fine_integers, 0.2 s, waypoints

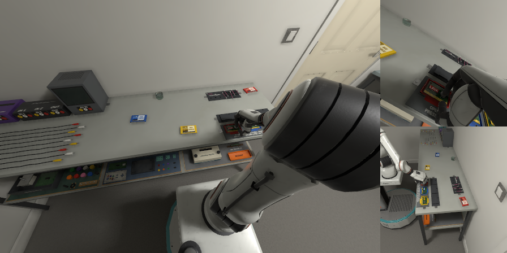R 436 -220 17, 4 11 -99, 100 -1 4, 7, tips 24 46 155, 25 88 157, 9 62 105, -14 56 92, -30 55 84. Base. Camera 15 143 636, 62 -10 -78, -16 -99 0
43600,-22050,1702,-21960,-21764,-1611,725,2418,4624,15483,2480,8754,15714,923,6203,10464,-1359,5629,9241,-2997,5540,8438,0,0,0

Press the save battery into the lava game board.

43536,-22068,1165,-21952,-21762,-1591,672,2415,4628,15433,2452,8709,15693,916,6226,10502,-1383,5674,9333,-2951,5534,8455,3,6,-2
